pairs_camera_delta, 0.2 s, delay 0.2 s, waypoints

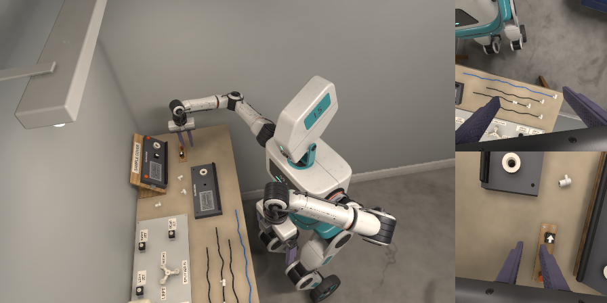R -213 -37 1799, 11 66 74, -99 16 0, 33. L 149 281 1050, 11 65 75, 51 61 -60, 128. Base. Camera 1384, -11 -65 -75

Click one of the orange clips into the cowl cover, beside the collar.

R: position x=-40 y=-48 z=+58 rotation rx=+0.8 ry=-0.3 rz=+0.2 | L: position x=+0 y=+0 z=+0 | base forward=+0 left=+0 turn_left=+0.0
